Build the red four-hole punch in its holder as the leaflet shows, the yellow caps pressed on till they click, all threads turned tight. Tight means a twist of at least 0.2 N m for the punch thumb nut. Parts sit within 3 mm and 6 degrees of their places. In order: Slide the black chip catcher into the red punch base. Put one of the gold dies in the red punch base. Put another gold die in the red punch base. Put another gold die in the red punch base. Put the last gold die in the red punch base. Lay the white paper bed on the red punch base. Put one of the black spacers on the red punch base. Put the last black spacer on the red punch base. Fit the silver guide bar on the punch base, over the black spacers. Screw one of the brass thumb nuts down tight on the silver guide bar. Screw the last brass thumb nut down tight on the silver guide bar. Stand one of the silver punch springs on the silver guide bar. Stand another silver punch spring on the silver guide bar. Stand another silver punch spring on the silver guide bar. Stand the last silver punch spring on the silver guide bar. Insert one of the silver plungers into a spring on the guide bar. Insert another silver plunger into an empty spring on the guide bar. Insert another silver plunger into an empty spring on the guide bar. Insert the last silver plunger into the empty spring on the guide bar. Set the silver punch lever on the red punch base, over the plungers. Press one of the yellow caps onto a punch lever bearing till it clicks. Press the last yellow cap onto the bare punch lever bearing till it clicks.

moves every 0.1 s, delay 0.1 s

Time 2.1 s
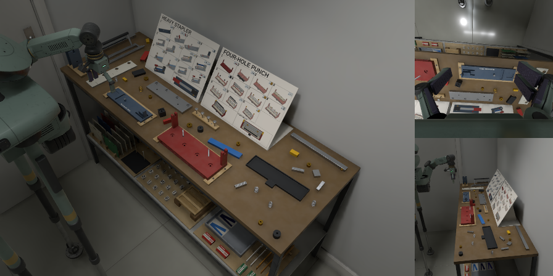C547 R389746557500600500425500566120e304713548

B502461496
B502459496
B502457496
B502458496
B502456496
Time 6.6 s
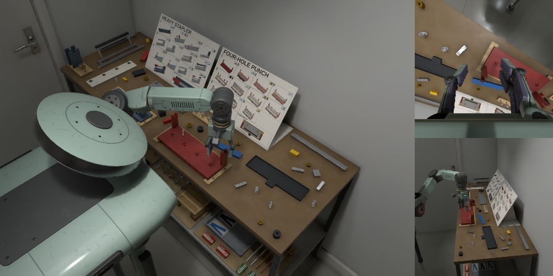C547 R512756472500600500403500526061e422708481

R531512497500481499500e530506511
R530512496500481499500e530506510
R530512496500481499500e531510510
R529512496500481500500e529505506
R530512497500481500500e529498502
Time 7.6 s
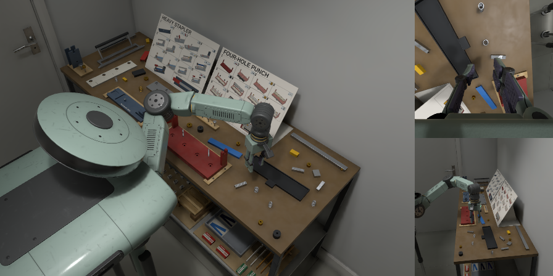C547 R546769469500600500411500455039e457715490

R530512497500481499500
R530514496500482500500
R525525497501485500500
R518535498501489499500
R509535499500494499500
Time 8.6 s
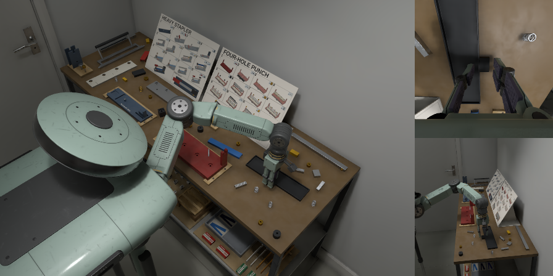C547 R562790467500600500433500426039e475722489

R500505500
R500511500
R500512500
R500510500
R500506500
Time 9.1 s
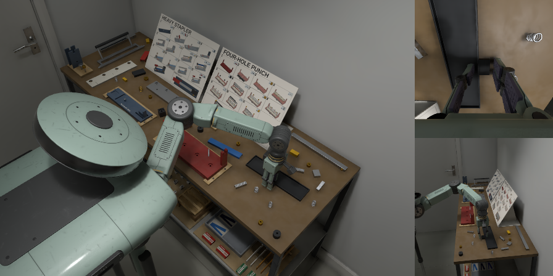C547 R562794467500600500432500426039e475724490

hold
hold
R500500500500500500461
hold
hold
hold
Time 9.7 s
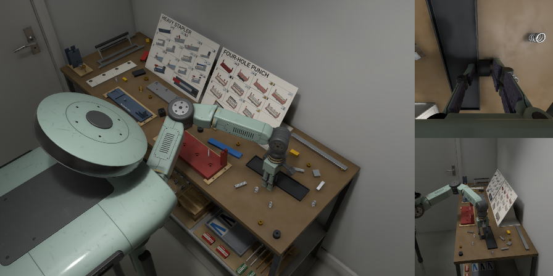C547 R562795467500600500432500426032e475725490

hold
hold
hold
hold
R500487500
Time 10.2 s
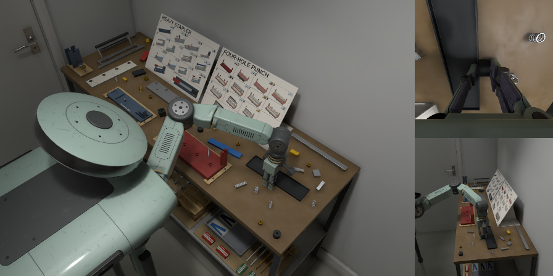C547 R562795467500600500432500426025e475725490

R499472500
R496459500
R491452501
R479453503e479486500
R466461505500501500500e469498505
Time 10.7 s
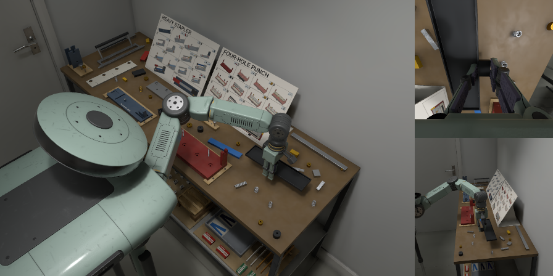C547 R559775467500600500432500426025e472717488

R458468507
R455471507
R454471507
R454472507500501501500
R453474507
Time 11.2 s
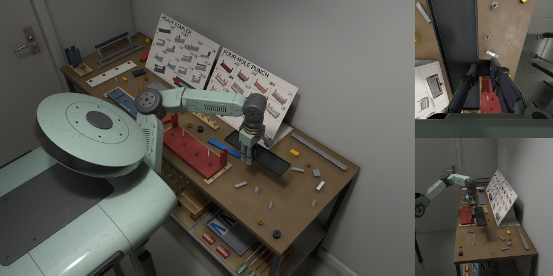C547 R536758471501600500432501427025e450713489

R452476507
R450481508499501501500e453496488
R447487508e450499485
R446497508
R447507508500501501500
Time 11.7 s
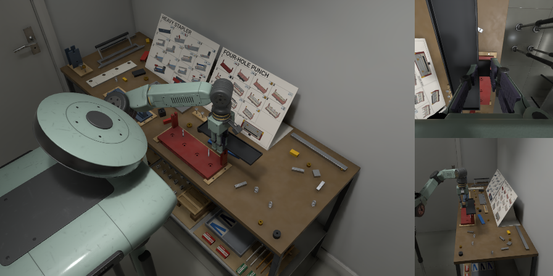C547 R508748475501600500431501428025e424711483

R449516508e451517481
R451523508e450509472
R452526507e452508467
R452528507500501501500e453509463
R454528508e458508461
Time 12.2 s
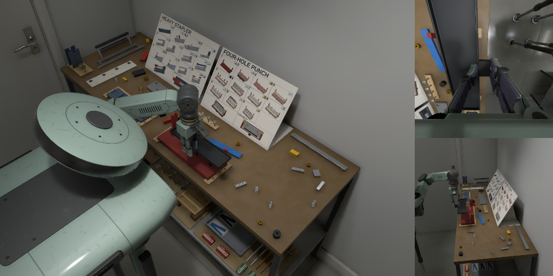C547 R481759479500600500430500429025e396719470

R455528507e462515463
R455530507e465512459
R458533506500501500500e471513461
R471539504e480521475
R485544503e488523488
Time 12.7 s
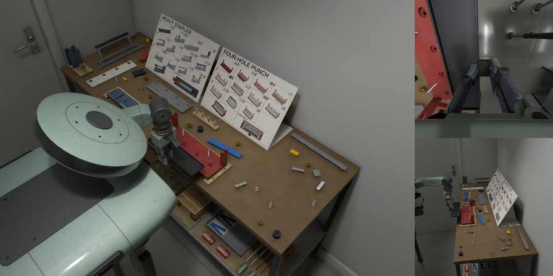C547 R457776482501600500429500430025e376726449

R494540501e494519496
R499527500e498513500
R500514500e500508501
hold
hold
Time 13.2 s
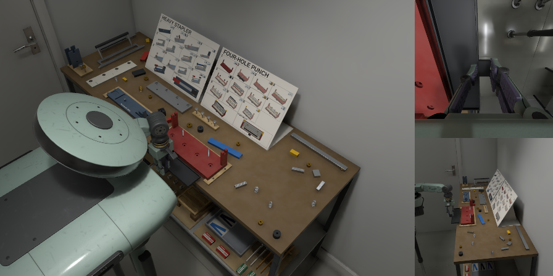C547 R455792483500600500428500430025e372735446

hold
R503503502
R506506504
R506504505
R505501505
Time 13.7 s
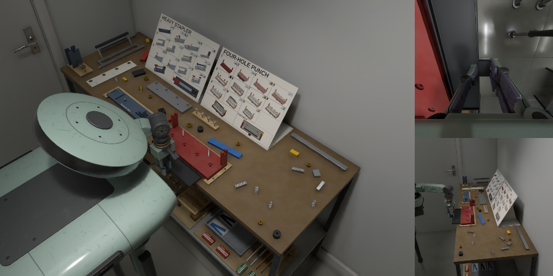C547 R456793484500600500428500430025e373736448

R505500505
R504500504
R502499503
hold
hold
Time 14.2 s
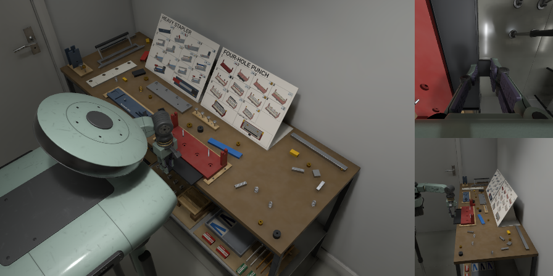C547 R458793486500600500428500430025e375736451

R505499504
R509499508
R511500511
R511500511
R510499510
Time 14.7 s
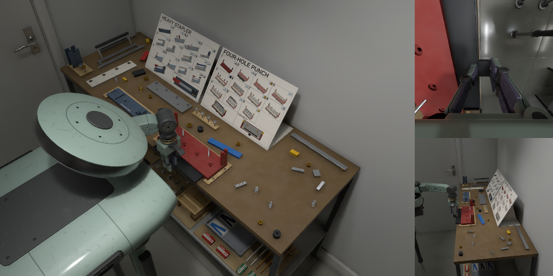C547 R462793490500600500428500430025e378735455

R509499508
R506500505
hold
hold
hold
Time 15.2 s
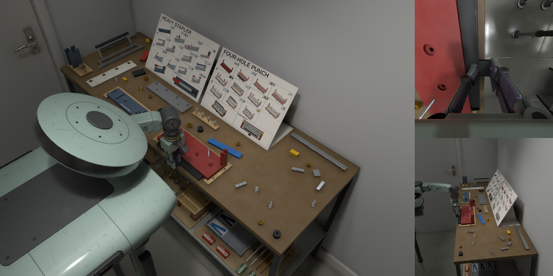C547 R465793493500600500428500430025e381735459

R500500500500500500510
R500500500500500500508
hold
hold
R500498499
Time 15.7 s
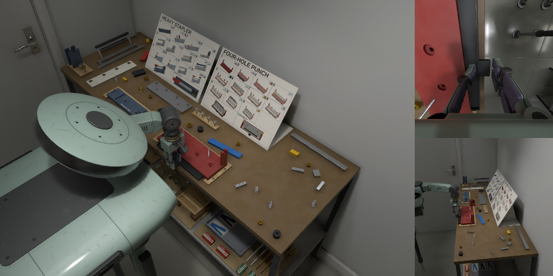C547 R465793493500600500428500430033e381735459

R497492497
R493487494
R485491485
R478498479
R481507482
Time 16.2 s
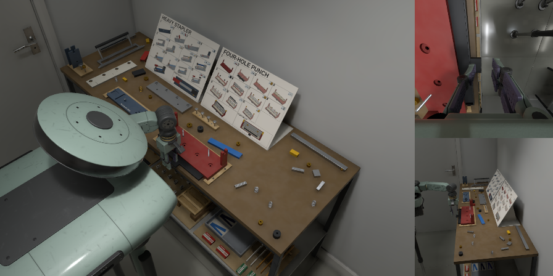C547 R460790488500600500428500430033e378733455

R491512491
R501511500
R507505507
R509502510
R510501510
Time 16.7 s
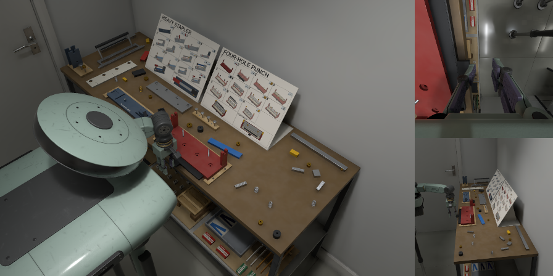C547 R458794486500600500428500430033e374736450

R510500510
R509500509
R505500505
hold
hold
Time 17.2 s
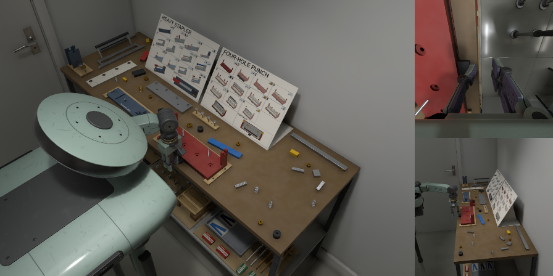C547 R462794490500600500428500430033e378735456

R498499498
R497496496
R497485497
R500473498500500500497
R507462494
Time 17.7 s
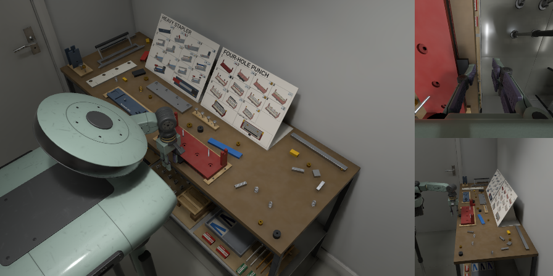C547 R461789489500600500429500430033e378734455

R516460488
R529473478
R539489470
R544498466
R544500466
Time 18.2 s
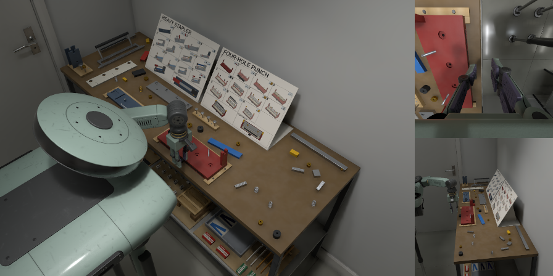C547 R475775478500600500428500430030e385723461

R545501465
R545501465
R544500465e551495533
R543500466e555502533
R545501465e562506532
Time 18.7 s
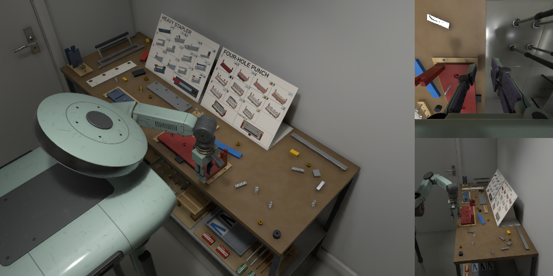C547 R499775459499600500429500430030e408715477

R544501466e564500523
R543500466e566502517
R544500466e567505513
R544501466e566499505
R544500466e566502500
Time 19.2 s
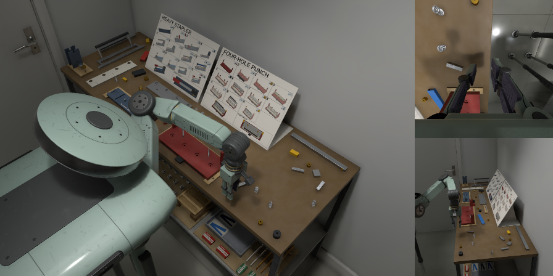C547 R523776441499600500428500430030e444716490

R544499466e565508497
R543503466e561505491
R536515472e550504489
R526526480
R515530489
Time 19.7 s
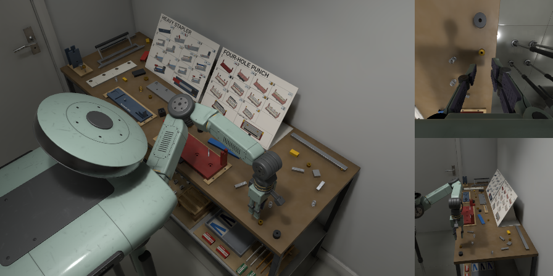C547 R545780424499600500429500430030e478717487

R504527497
R500516501
hold
hold
hold
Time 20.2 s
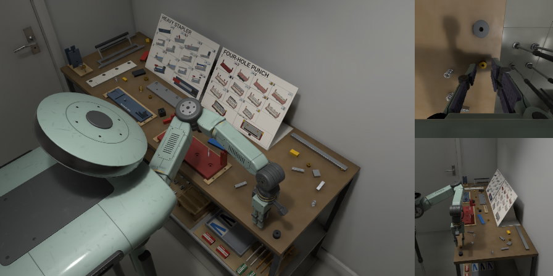C547 R547789422500600500429500430030e484721486

R500506501
R500511502
R500512501
R501510501
R500506500
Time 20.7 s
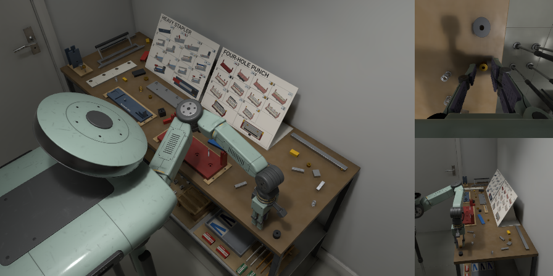C547 R547793423500600500428500430030e484723486

hold
hold
R500500500500500500469
hold
hold
hold
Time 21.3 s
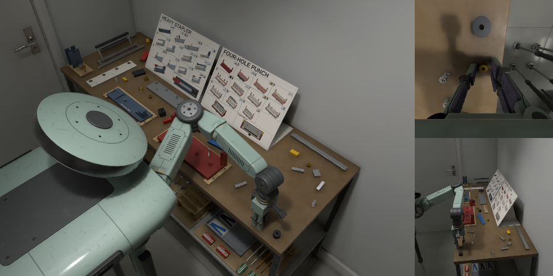C547 R547794423500600500428500430027e484724487

hold
hold
hold
hold
R501487500
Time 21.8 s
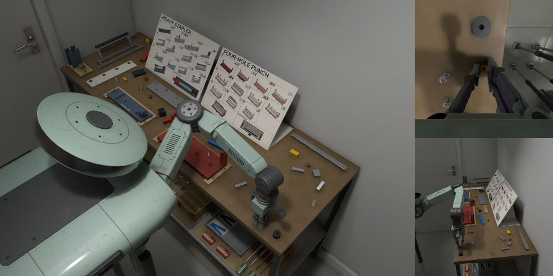C547 R547794423500600500428500430015e484724486

R500473501
R497462503
R494457508
R486463521
R477475533
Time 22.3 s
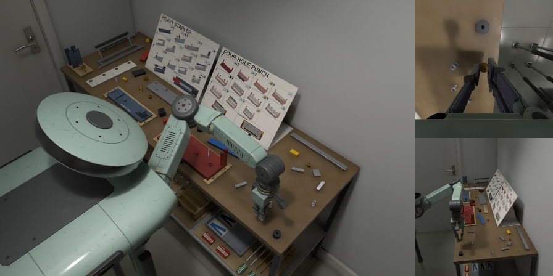C547 R546779424500600500428500430015e480717486

R472485540
R470491542
R470494543
R470494543
R470493543
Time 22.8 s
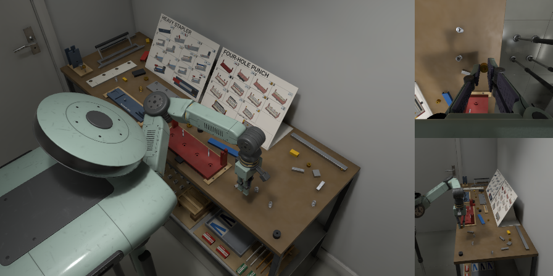C547 R532770445501600500428500430015e454718491

R470493543
R471494542
R470493543e456497489
R470493543e459492486
R470495542e464500488
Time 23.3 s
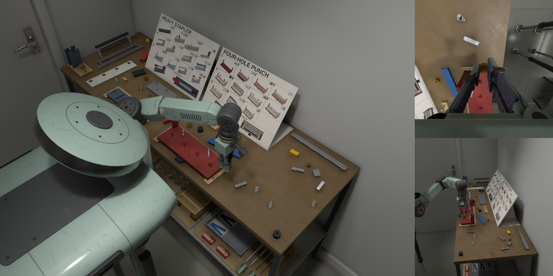C547 R514765471500600500428500430015e424721487

R473506539e468498487
R478519534e473499488
R487533520e484512496
R495543507
R499539501
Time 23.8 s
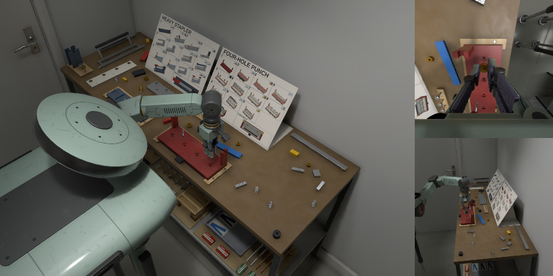C547 R502773487500600499429500430015e413724483

R500528500
R500514500
hold
R501500499
hold
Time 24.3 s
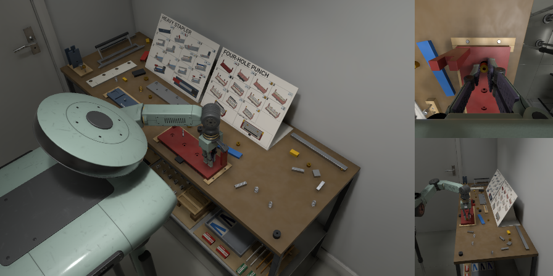C547 R502786487500600500428500430015e412730484

R500501500
R499504500
R499508500
R500509500
R500508500
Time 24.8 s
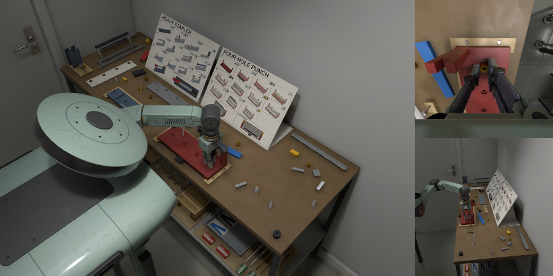C547 R502787487500600500428500430015e412731484

hold
R500501500
hold
hold
R500501500500500500511
hold
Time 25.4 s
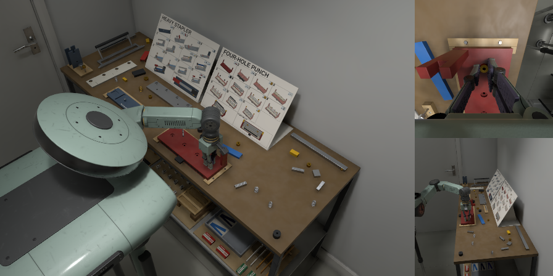C547 R502789487500600500428500430015e412732485

hold
hold
hold
hold
R500493500
R500482500
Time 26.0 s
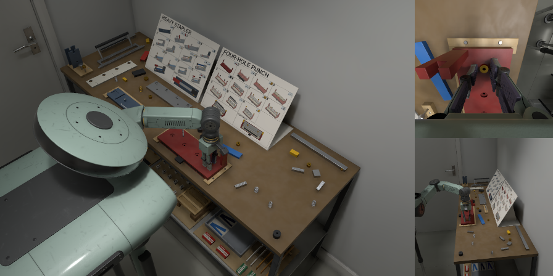C547 R502790487500600500428500430026e412732485

R500468500
R501457500
R509456500500501500505
R522461500500502500500
R536473501500503500500
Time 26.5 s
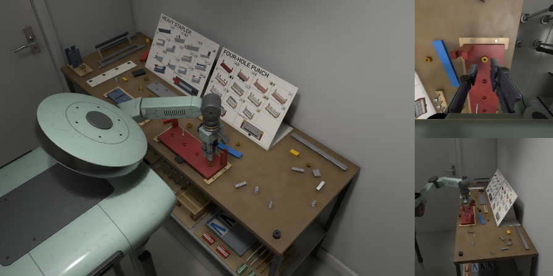C547 R504772487500600500428500430027e414723484

R546488501500503501500
R552499501500503500500
R553502502500504500500
R552503502501504500500
R553504501501504499500
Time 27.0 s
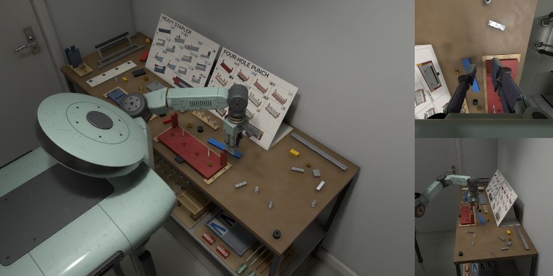C547 R528765488499600499424499435031e439718490

R551506501500504499500
R551507502500504499500
R552509502501504499500
R552509501501504499500
R551509501501503499500
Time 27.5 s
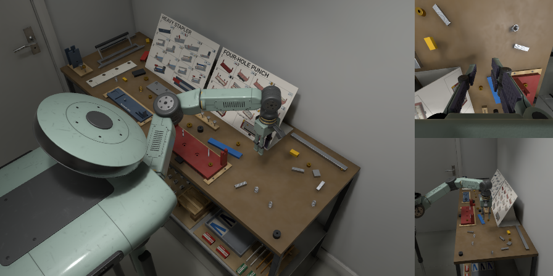C547 R556768489499600499419499441031e467719490

R552509502501503499500
R552509502501504499500
R551509502501504499500
R552509502501504499500
R552509502501504499500
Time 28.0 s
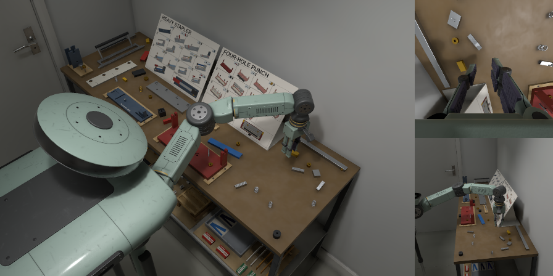C547 R584772489499600499416499446031e496724481

R546517502501503499500
R533530501502502499500
R520535502502502499500
R509531502
R502521501
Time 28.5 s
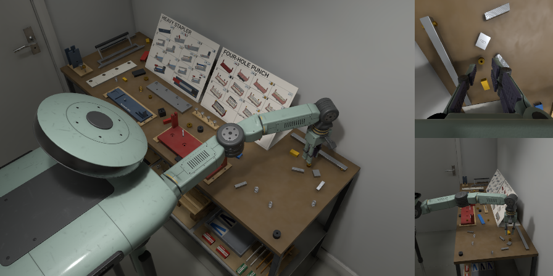C547 R605783490499600499413499451031e519732464

R499509501
R500502501
hold
hold
R500506502
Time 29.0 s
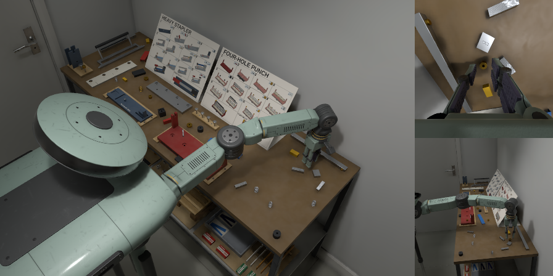C547 R606789490500600500413500451031e519735465

R500511503
R500513502
R500511500
R500506500
hold
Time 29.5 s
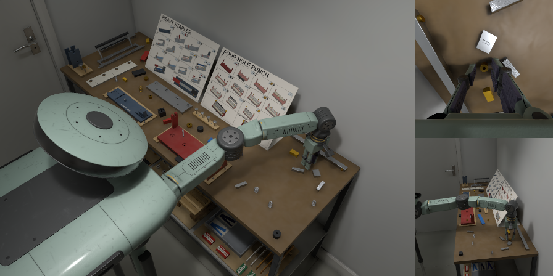C547 R606794491500600500413500451031e519737465

hold
R500500500500500500469
hold
hold
hold
